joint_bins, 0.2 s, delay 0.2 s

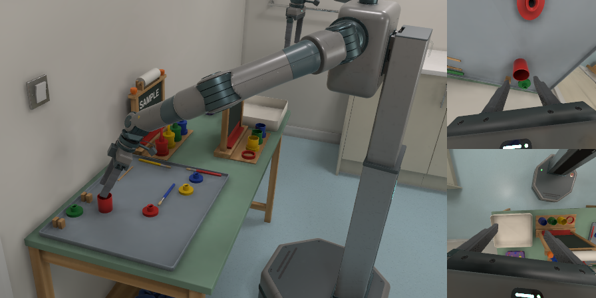R joints 105 75 -91 131 -79 97 -123, 423 -384 1190, 1 0 -100, 0 100 0, 128. L joints 67 57 -99 66 59 -45 70, 690 646 854, 35 31 -89, -65 76 0, 66. Torso joints 849. Base. Camera -208 1606 1671, 38 -80 -46, -89 -46 6

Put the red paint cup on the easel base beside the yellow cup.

128 128 128 128 128 128 128 255 122 124 129 120 128 134 127 132 128 128 128 128
